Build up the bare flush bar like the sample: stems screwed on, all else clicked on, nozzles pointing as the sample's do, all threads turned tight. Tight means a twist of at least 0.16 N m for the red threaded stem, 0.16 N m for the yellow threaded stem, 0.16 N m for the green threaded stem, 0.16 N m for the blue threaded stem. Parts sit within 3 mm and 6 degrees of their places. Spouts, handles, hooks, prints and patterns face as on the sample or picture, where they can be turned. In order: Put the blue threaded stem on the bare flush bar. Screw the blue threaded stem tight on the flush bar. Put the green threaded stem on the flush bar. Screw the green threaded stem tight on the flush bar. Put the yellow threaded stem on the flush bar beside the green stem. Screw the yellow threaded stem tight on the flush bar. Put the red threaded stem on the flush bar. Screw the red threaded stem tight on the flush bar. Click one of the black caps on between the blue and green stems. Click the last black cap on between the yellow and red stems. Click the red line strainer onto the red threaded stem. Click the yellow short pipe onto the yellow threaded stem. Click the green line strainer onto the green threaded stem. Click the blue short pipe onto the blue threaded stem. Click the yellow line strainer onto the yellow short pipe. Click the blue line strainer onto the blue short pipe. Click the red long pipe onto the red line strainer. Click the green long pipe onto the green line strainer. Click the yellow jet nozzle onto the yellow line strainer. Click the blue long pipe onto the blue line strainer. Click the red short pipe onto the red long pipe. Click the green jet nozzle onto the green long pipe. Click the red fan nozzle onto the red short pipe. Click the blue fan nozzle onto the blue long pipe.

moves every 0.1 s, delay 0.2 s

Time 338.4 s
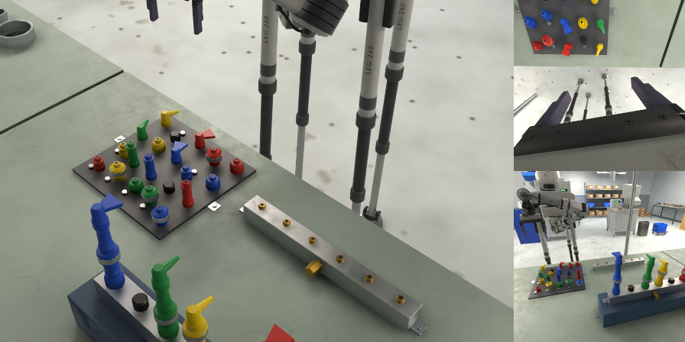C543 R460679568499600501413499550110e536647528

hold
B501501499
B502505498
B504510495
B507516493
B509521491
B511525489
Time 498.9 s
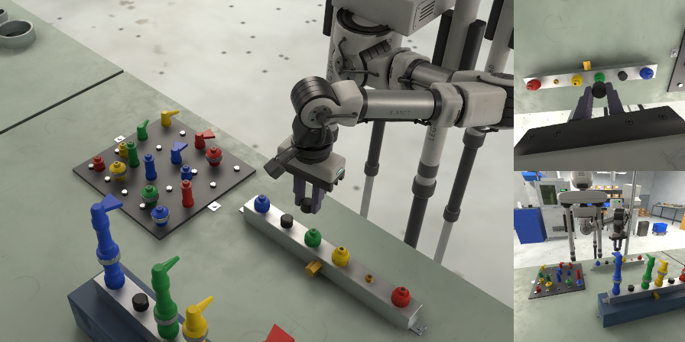C543 R531705448500600500419499559024e613664475

R543506470499495499500
R538512474500495500500
R532517479500496500500
R520521486500497499500
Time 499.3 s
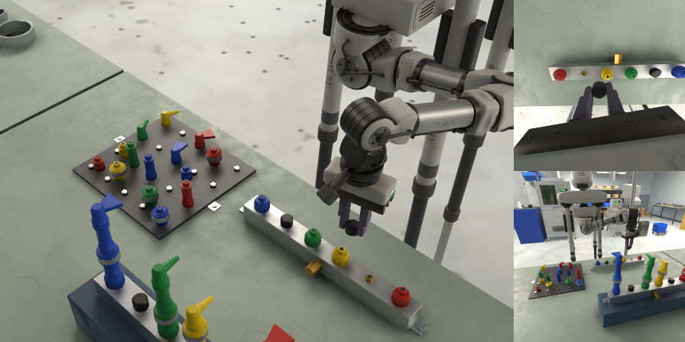C543 R550706435500600500415500552024e623668481

R510520492499497499500
R503512497
hold
hold
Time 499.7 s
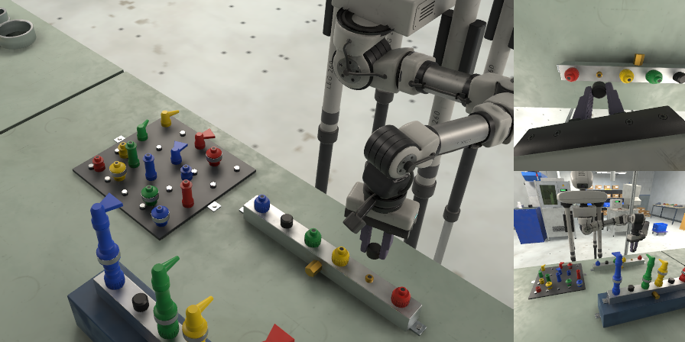C543 R558714430500600500412500548024e627673484

hold
hold
R499509501
R499518501
R499526500
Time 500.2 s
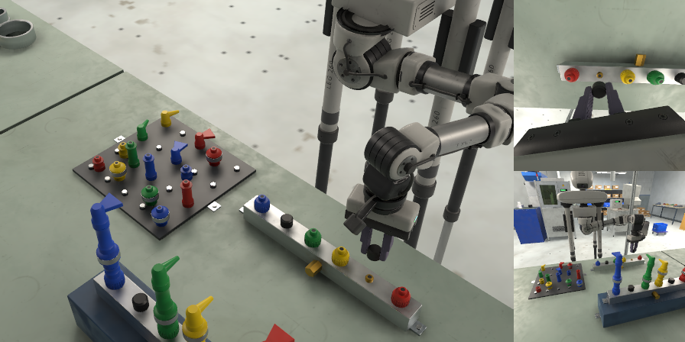C543 R558714430500600500412500548024e628673484

R500530500
R500526500
R500518500
R500513500
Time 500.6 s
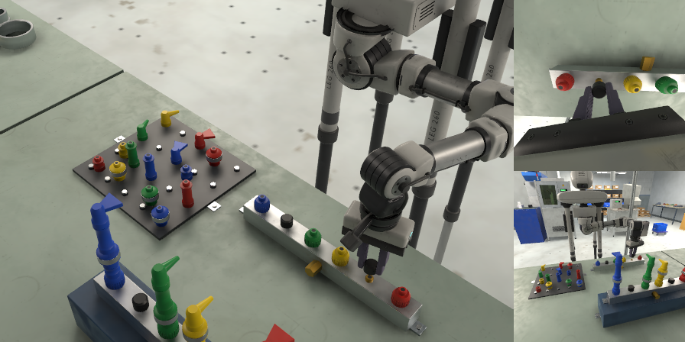C543 R558726430500600500412500548024e628678484

R500510501
R500510500
R500513500
R499513500
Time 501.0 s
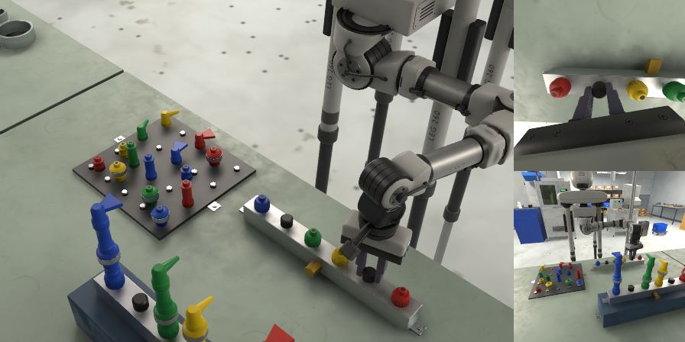C543 R558731430501600499412501548024e629681484

R499517501501500500500
R499518501
hold
hold
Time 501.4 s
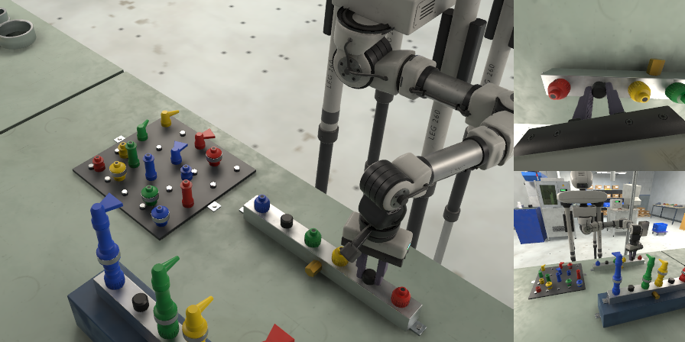C543 R558732430500600499412501548024e629682484

hold
R499511501
R500506501
R500502502
R500498502
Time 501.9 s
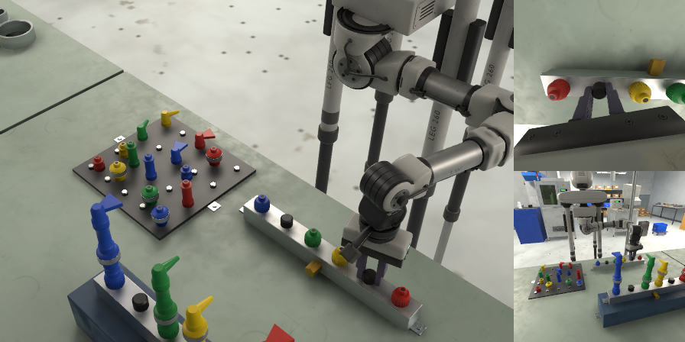C543 R558732430500600499412500548024e629683484

R500497502
hold
hold
R500497501501500500517
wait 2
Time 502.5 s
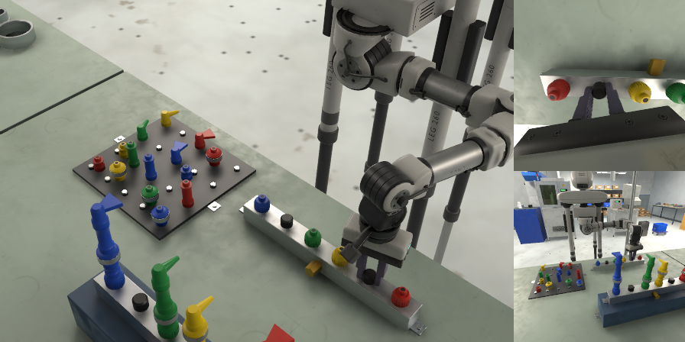C543 R558732430499600499412500548024e630682484

hold
hold
hold
hold
hold
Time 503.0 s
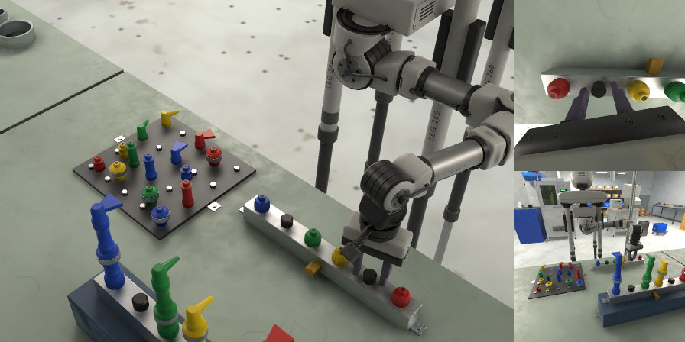C543 R558731430500600500412500548041e629682484

R500495501
R500486501
R497476503
R493469508
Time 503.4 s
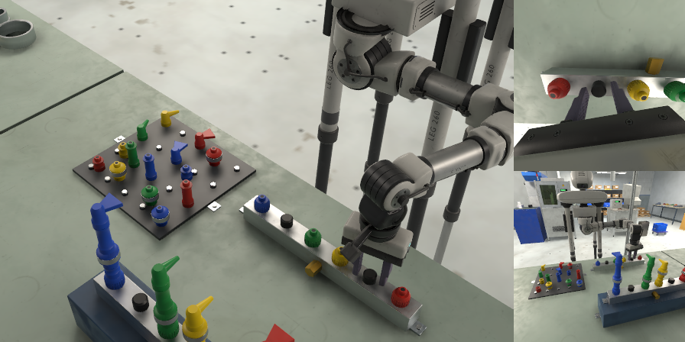C543 R558731430500600500412500548041e629682484

R487470516
R479475524500501500500
R473482532500501500510
R469489537
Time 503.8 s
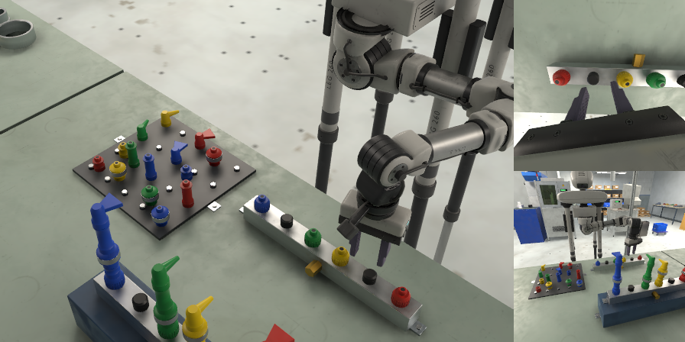C543 R555719434500600500412500548041e628676484

R467496540500501500500
R466500541e486490490
R466503541501501500500e483490488
R466505540e480491486
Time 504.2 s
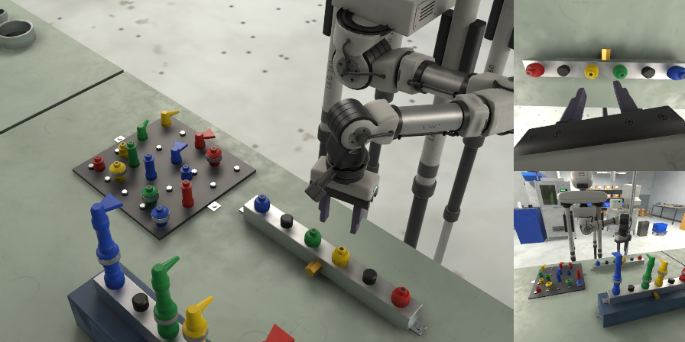C543 R542714449500600499413500550051e625671481

R466507540
R466507540500501501500
R466507541
R466507541500501500500
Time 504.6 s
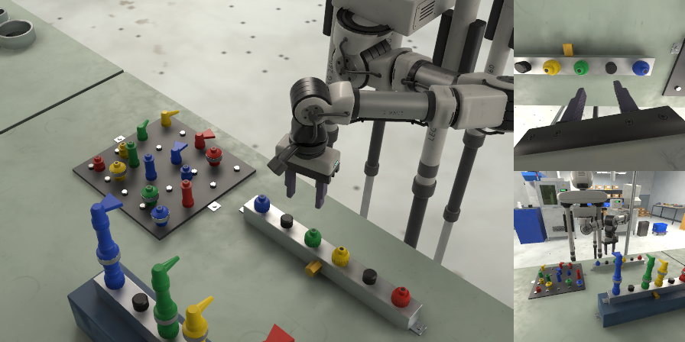C543 R529715465500600500414501550051e616667475

R466507540
R466507540
R466507540501501501500e454488487
R467507540
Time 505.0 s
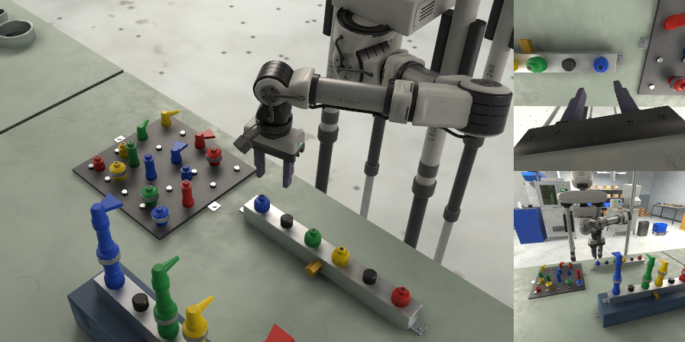C543 R514718482501600499414501551051e600663467

R467507540500501501500
R466508540e442503490
R466509540500501500500e438512491
R468510539e440509497
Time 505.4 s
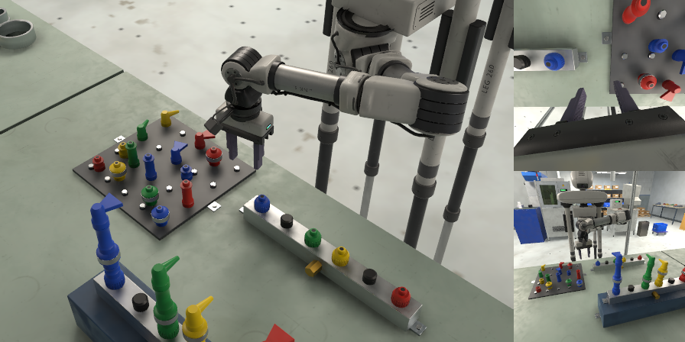C543 R498722502500600500415500552051e578658463

R473511533500501501500e451502503
R480510524
R489508513
R495504505
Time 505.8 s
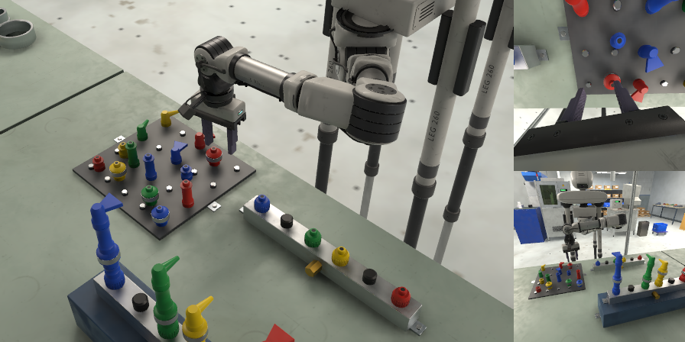C543 R484726518500600500415501553051e553660461

hold
hold
hold
hold
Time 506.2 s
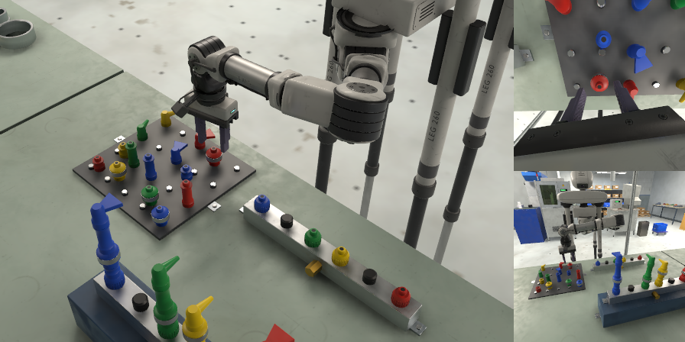C543 R481728521500600500416500553051e548661462

R500508500
R499518501
R499524501
R500524500
R501519500
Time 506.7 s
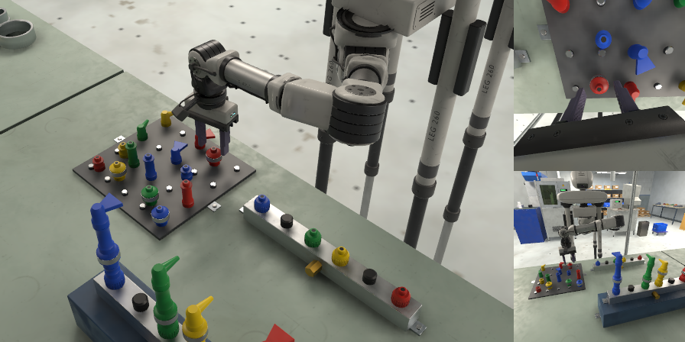C543 R481732522500600500416500554051e547662462

R500512500
R500506500
hold
hold
